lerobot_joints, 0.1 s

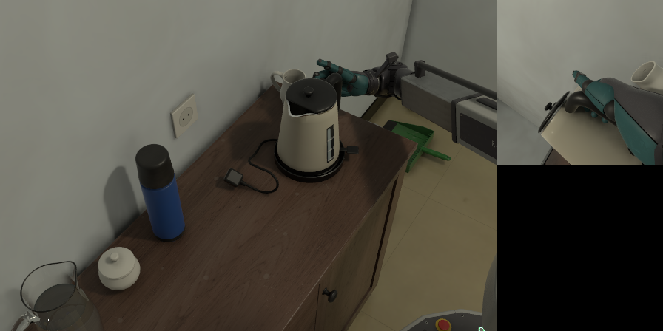R joints 36 65 211 98 -98 -22, 647 -162 972, -11 98 16, 99 10 9, 0, tips 67 94 80, 22 64 103, 5 65 108, -12 61 103, -29 55 90. Torso joints 703. Camera 137 808 1959, 41 -52 -75, -81 -58 -4
{"j1.pos": 35.7, "j2.pos": 65.5, "j3.pos": 210.6, "j4.pos": 97.6, "j5.pos": -98.3, "j6.pos": -22.2, "grip.pos": 0, "thumb_x.pos": 66.7, "thumb_y.pos": 94.5, "thumb_z.pos": 79.9, "index_x.pos": 22.0, "index_y.pos": 63.8, "index_z.pos": 102.7, "middle_x.pos": 4.8, "middle_y.pos": 65.5, "middle_z.pos": 107.8, "ring_x.pos": -12.1, "ring_y.pos": 60.5, "ring_z.pos": 102.7, "little_x.pos": -29.2, "little_y.pos": 55.5, "little_z.pos": 89.7, "t1.pos": 702.5}

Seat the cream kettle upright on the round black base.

{"j1.pos": 35.8, "j2.pos": 65.3, "j3.pos": 212.7, "j4.pos": 97.7, "j5.pos": -98.6, "j6.pos": -22.0, "grip.pos": 0, "thumb_x.pos": 63.8, "thumb_y.pos": 96.2, "thumb_z.pos": 80.1, "index_x.pos": 23.0, "index_y.pos": 83.0, "index_z.pos": 109.3, "middle_x.pos": 4.9, "middle_y.pos": 85.2, "middle_z.pos": 114.7, "ring_x.pos": -13.6, "ring_y.pos": 82.7, "ring_z.pos": 110.6, "little_x.pos": -31.8, "little_y.pos": 71.0, "little_z.pos": 95.6, "t1.pos": 702.4}
